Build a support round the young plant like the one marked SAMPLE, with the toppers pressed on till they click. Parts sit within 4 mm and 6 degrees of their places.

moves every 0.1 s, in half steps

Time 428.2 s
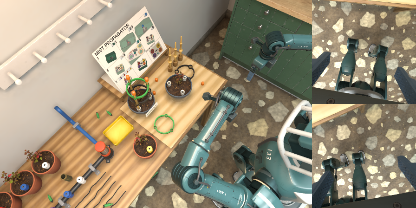C564 R604736405500600501574500567110e678695401 L552731340499600500574500567110e512688277

hold
R500494500 L500494500
R500482500e500482500 L500482500e500482500
R500464500e500464500 L500466500e500464500
R500452500e500454500 L500452500e500454500
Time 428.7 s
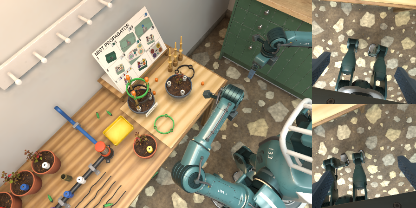C564 R604731405500600501574500567110e678691401 L552725340499600500574500567110e512684277

R500448500e498454499 L500448500e502454501
R500452500e498456499 L500452500e502456501
R500458500e500458500 L500458500e500458500
R500462500e500460500 L500462500e500460500
R500472500e502464501 L500472500e497464501
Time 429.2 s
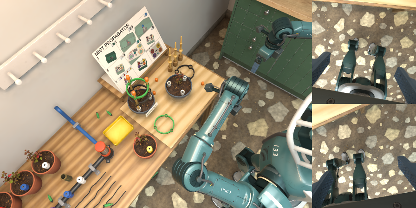C564 R604719405500600501574500567110e678679401 L552713340499600500574500567110e512673277

Re502480501 Le497480501
hold
hold
hold
hold
B501501500
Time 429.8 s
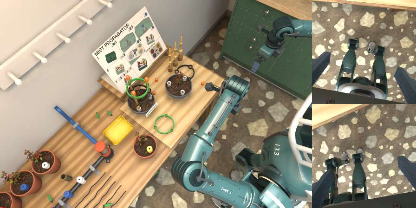C564 R604718405500600501574500567110e678676401 L552713340499600500574500567110e512670277

B506504502
B516510506
B528518511
B537525514
B545530517
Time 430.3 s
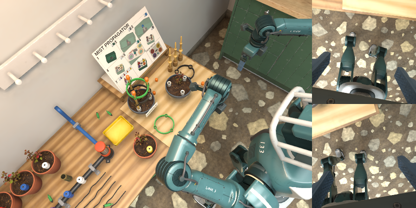C564 R585718408500600501572500570110e663676406 L535713341499600500572501569110e500670277

B550533519
B552534520
B552535520
B550533519
B546530517
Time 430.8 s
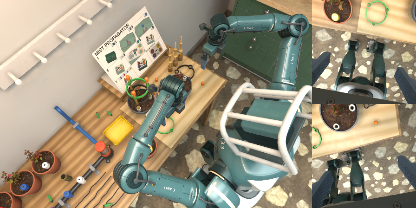C564 R544718412500600501566500575110e622676416 L499713342500600500567500574110e469670276

B539526515
B530520512
B520513508
B509506504
hold
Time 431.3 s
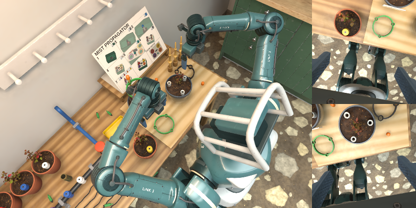C564 R526718413500600501564500577110e600676420 L483713342500600500564500577110e453670274

hold
hold
hold
hold
hold
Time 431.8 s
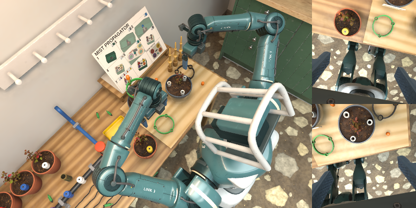C564 R527718413500600501564500577110e601676420 L484713341499600500564500577110e453670274

R491512516500506500460 L493500480
R482526533500514500460 L483500456
R471540550500522500460 L471500432
R466546563500526500460 L466500416
R462552570500528500460e463512509 L465500410
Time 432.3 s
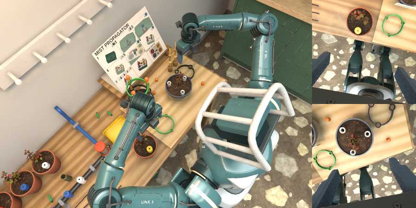C564 R520727425500600500576500565079e596679422 L477713326499600500564500577110e450674261

R460554574500530500460e459510508 L464500407
R459554576500530500460 L461500404
R460554574502530501463 L462500407
R460554574502530501500 L463500409e516542413
R460554574502528501500 L464500415
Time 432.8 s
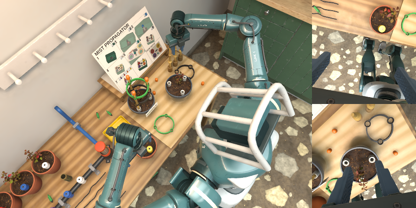C564 R509742445500600500591500541034e583684424 L467713301499600500564500577110e451685235

R460552569500528500500 L472500430
R462550566500526500500 L481500451
R469540556502516501500 L491498475
R478528540 L498498492
R489512521
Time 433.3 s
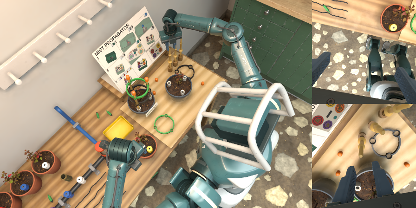C564 R502752459500600500596500527028e569692425 L464713292499600500564500577110e453692226

R495504504
hold
hold
L499500502
hold
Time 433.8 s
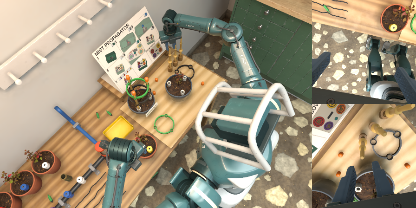C564 R501752459500600500596500528028e568693425 L464713292499600500564501577110e453692226

R500508504
R496524511
R494542515e484518500
R494556515e481522501
R497558510
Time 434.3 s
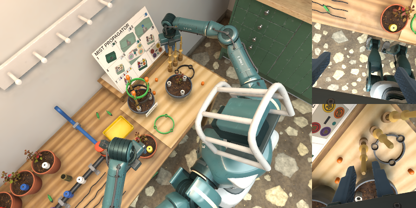C564 R500762462500600500596500528028e565696425 L464713292499600500564501577110e453692226

R500548504
R501530503
R500514500
hold
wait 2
R500498500500500500472
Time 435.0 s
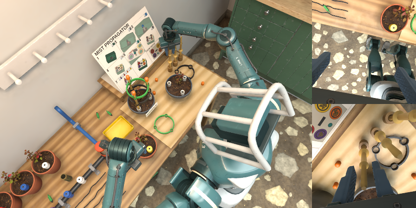C564 R500768463500600500596500528028e564700425 L464713292499600500564501577110e453692226

hold
hold
hold
hold
hold
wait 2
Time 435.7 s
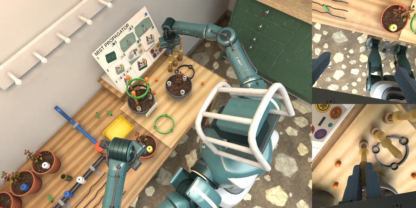C564 R500768463500600500596500528008e564700425 L464713292499600500564501577110e453692226

R500482500
R500462500
R500440500
R504430497
R515422485
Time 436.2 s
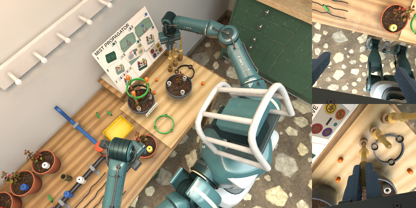C564 R501756463500600500596500528008e565695425 L464713292499600500564501577110e453692226

R532422470
R550432454
R559444441
R562456431
R561460426
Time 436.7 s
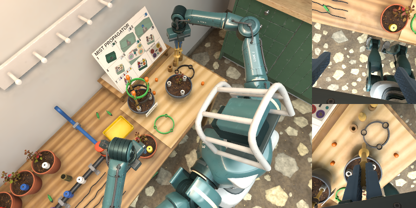C564 R513739450499600501596500528008e585685425 L464713292499600500564501577110e453692226

R558466422
R554470418
R548474412
R539476407
R522484401
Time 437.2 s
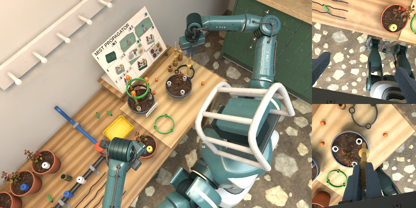C564 R527731427499600501596500528008e602683423 L464713292499600500564501577110e453692226

R505492398496500498500
R479506409
R456518426e449472493
R450524450
R458522473
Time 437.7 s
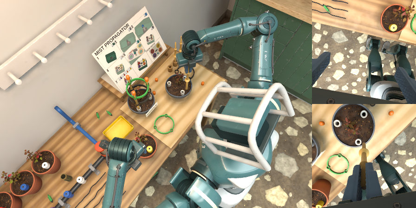C564 R521733406501600500596499528008e594678422 L464713292499600500564501577110e453692226

R475512491
R491504500
hold
hold
hold
R498518508
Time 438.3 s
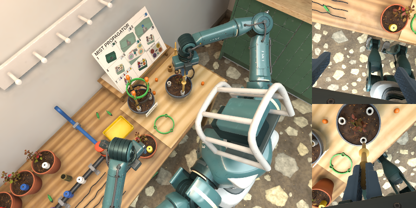C564 R517735405500600500596500528008e591678422 L464713292499600500564501577110e453692226

R497534514
R499544511500502500500
R498544504
R500546500e494510506
R500546500e494512506
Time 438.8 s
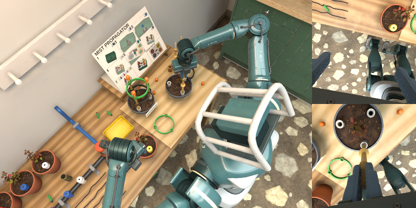C564 R517746407500600500596500527008e590682424 L464713292499600500564501577110e453692226

R500530500e496508503
hold
hold
hold
R500500500500500500518
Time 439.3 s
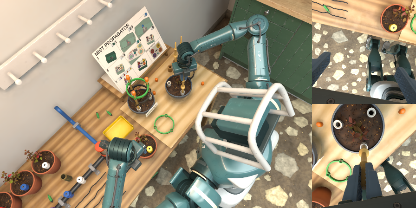C564 R517750407500600500596500527008e589683424 L464713292499600500564501577110e453692226

hold
hold
hold
hold
hold
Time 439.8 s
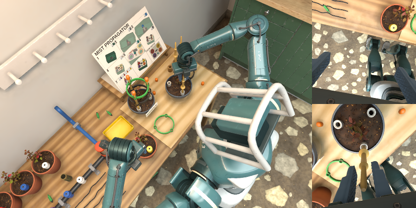C564 R517750407500600500596500527026e589683424 L464713292499600500564501577110e453692226

hold
hold
hold
hold
hold
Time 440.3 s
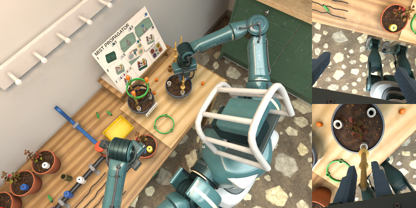C564 R517750407500600500596500527026e589683424 L464713292499600500564501577110e453692226

hold
R500484500
R500466500
R500448500
R500438504
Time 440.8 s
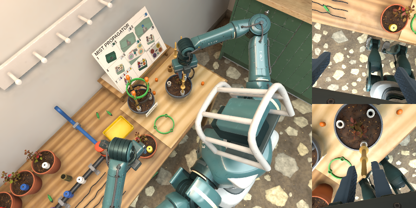C564 R517741407500600500596500527026e590681423 L464713292499600500564501577110e453692226

R497436523
R494442549e504484493
R490466577
R490492595
R490516602
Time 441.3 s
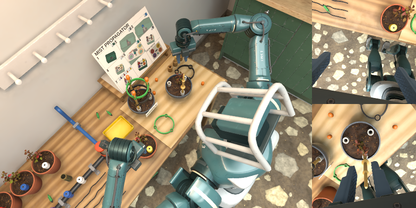C564 R515732425500600499596500527026e591680423 L464713292499600500564501577110e453692226

R488532601
R488542598
R489548596e473522508
R490550595
R488550594
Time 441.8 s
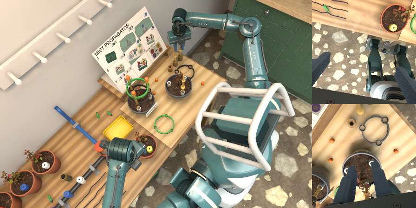C564 R512743451500600499596500527026e584687425 L464713292499600500564501577110e453692226

R489548592
R489544587
R490536572504500502500
R492526553
R495512527
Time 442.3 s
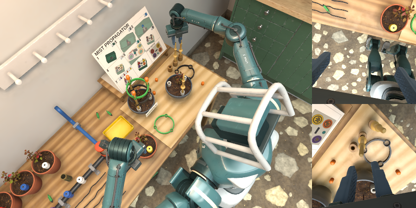C564 R510753470500600500596500527026e573695427 L464713292499600500564501577110e453692226

hold
hold
hold
R495528513
R494556524
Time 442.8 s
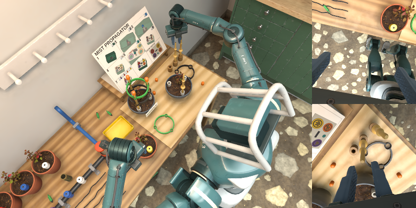C564 R510757471500600500596500527026e571697427 L464713292499600500564501577110e453692226

R494570519501498498500
R495564509
R499538502500500500500
hold
R500500500
hold
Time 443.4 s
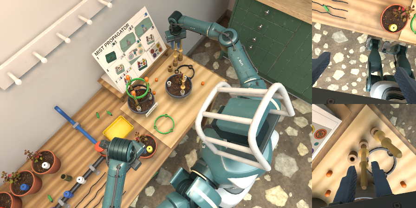C564 R509768473500600500596500527026e568704427 L464713292499600500564501577110e453692226

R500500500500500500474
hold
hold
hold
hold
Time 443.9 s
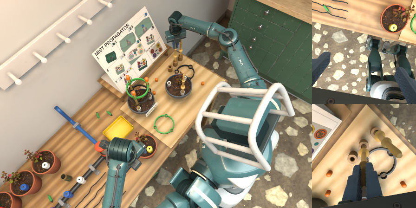C564 R509768473500600500596500527008e568704427 L464713292499600500564501577110e453692226

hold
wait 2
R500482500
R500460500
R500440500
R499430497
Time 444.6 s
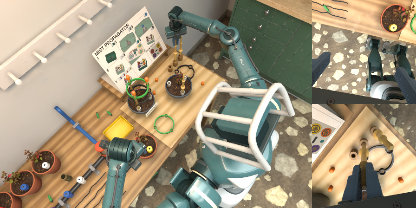C564 R509758473500600500596500527009e568701427 L464713292499600500564501577110e453692226

R494424478e507458490
R488424455e517448489
R484434430
R481448414
R477458408
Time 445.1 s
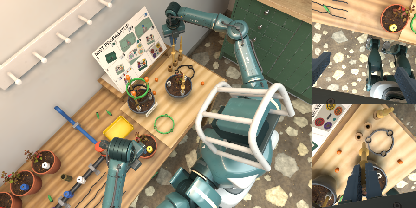C564 R505741457500600501596500527008e572689424 L464713292499600500564501577110e453692226

R475464404
R474470402
R476476398e500470487
R482484399
R486492404
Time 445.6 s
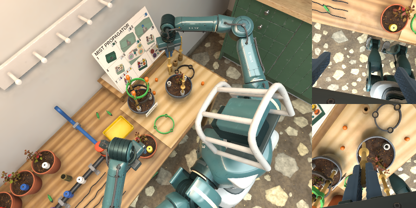C564 R499734431500600501596499527008e574681421 L464713292499600500564501577110e453692226

R494498424
R498502444
R500504470
hold
hold
hold
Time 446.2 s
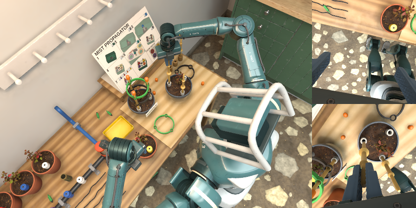C564 R498735420500600500596500527008e574679421 L464713292499600500564501577110e453692226

R499518506
R499536511
R500544509
R501544503e498510504
R500548500
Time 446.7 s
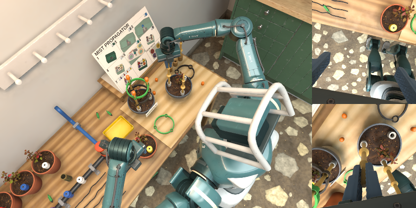C564 R498743422500600500596500527008e573682422 L464713292499600500564501577110e453692226

R500544500
R500528500 L500500500
R500510500
hold
hold
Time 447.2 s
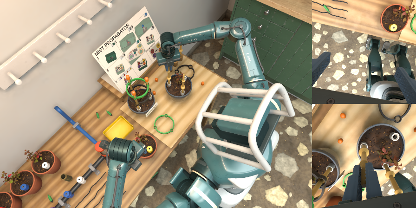C564 R498749422500600500596500527008e573684423 L464713292499600500564501577110e453692226

R499500502
hold
hold
hold
R500500500500500500518
hold
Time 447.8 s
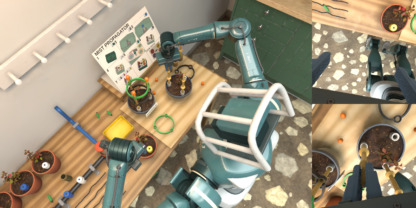C564 R498749422500600500596500527009e573684423 L464713292499600500564501577110e453692226

hold
hold
hold
R500500500
hold
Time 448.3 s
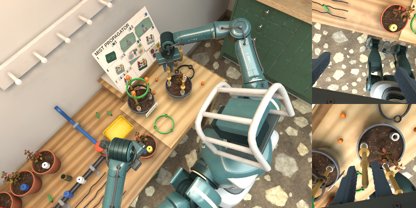C564 R498749422500600500596500527026e573684423 L464713292499600500564501577110e453692226

hold
hold
hold
hold
hold
R500486500
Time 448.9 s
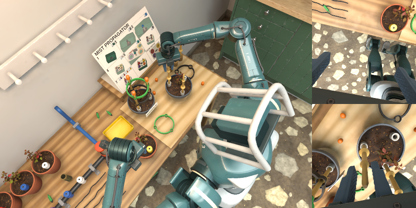C564 R498749422500600500596500527026e573684423 L464713292499600500564501577110e453692226

R503470499
R501452498
R503440504
R505436523
R514442546
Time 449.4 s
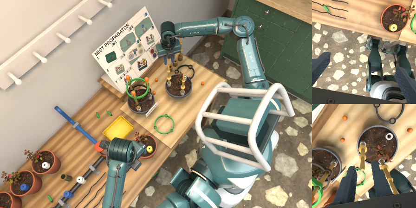C564 R499734425500600500596500527026e574681421 L464713292499600500564501577110e453692226

R525466571e520496502
R532492588e520508509
R533516595e518520512
R533532595e513526514
R532544592
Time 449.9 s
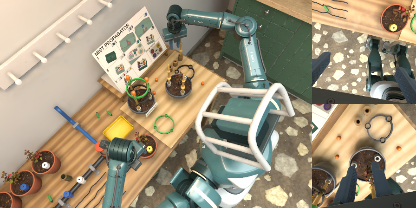C564 R508736449500600499596500527026e578684424 L464713292499600500564501577110e453692226

R531546590502500501500
R530548587
R530548587
R528548586
R527544581
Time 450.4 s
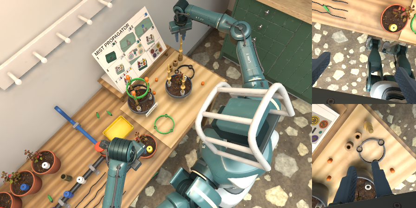C564 R516749472500600499596500527026e577693427 L464713292499600500564501577110e453692226

R522534564
R515522547
R507510524
R502504508
hold
hold
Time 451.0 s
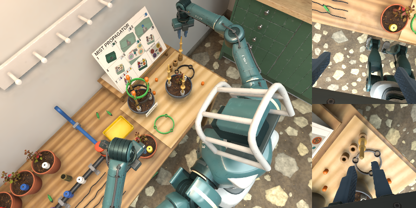C564 R519753480500600500596500527026e572698427 L464713292499600500564501577110e453692226

R496528511
R492556523
R494570519
R497562510
R501536503
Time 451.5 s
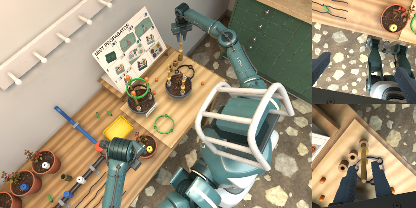C564 R518766484500600499596500527026e567706427 L464713292499600500564501577110e453692226

R500512500
hold
R500500500
R500500500500500500474
R500500500
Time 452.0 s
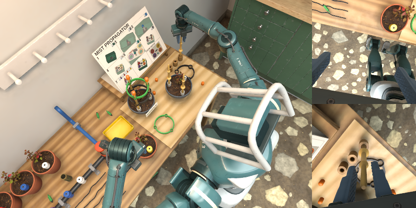C564 R518768484500600500596500527021e567707427 L464713292499600500564501577110e453692226

hold
hold
hold
hold
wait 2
R500482500
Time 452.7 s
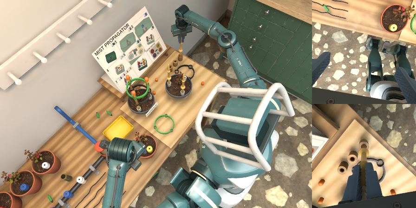C564 R518767484500600500596500527008e567707427 L464713292499600500564501577110e453692226

R500462500
R500440500
R499428497
R501422478e523448495
R503424452
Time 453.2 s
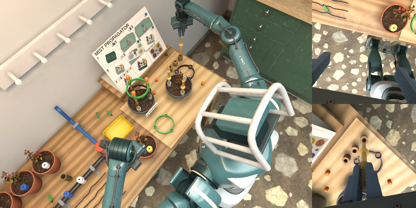C564 R518750481500600500596500527008e569699426 L464713292499600500564501577110e453692226

R508434427
R508448411
R506458401
R506464396
R507468395
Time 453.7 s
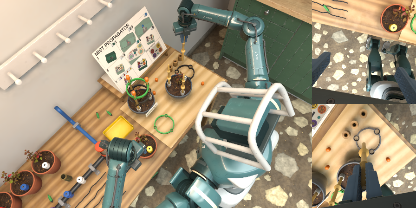C564 R520737456500600501596500527008e588687426 L464713292499600500564501577110e453692226

R507474395
R507486395e533480490
R505494398e525484491
R505500419
R505504441
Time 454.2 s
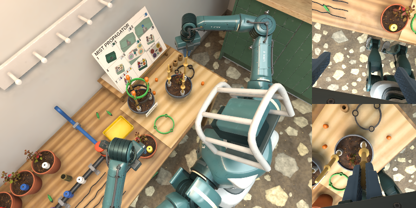C564 R522734431500600501596500527008e596683424 L464713292499600500564501577110e453692226

R501506469
hold
hold
hold
R498518508
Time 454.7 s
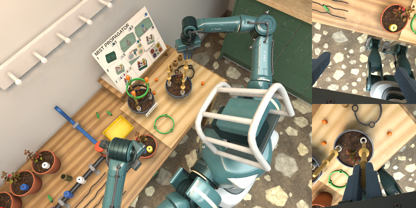C564 R521735429500600500596500527008e597683424 L464713292499600500564501577110e453692226

R495534513
R497544510
R500546504
R502548501
R501546498
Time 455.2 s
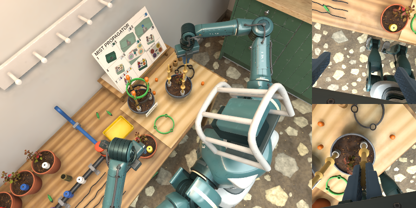C564 R521747431500600500596500527008e596688426 L464713292499600500564501577110e453692226

R500530500
Re498496499
hold
hold
R500502500500498500518
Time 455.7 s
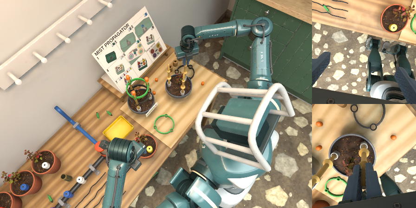C564 R521750431500600500596500527009e596688426 L464713292499600500564501577110e453692226

hold
hold
hold
hold
hold
